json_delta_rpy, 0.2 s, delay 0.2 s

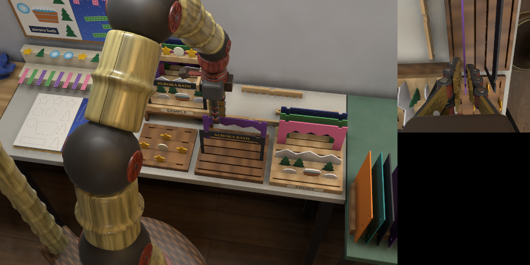R 516 213 131, 1 0 -100, -83 -56 -1, 9. Base. Camera -62 -368 1172, 39 45 -81, 70 -71 -6

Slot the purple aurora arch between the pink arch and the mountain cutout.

{"arm": {"grip": 0.00}}
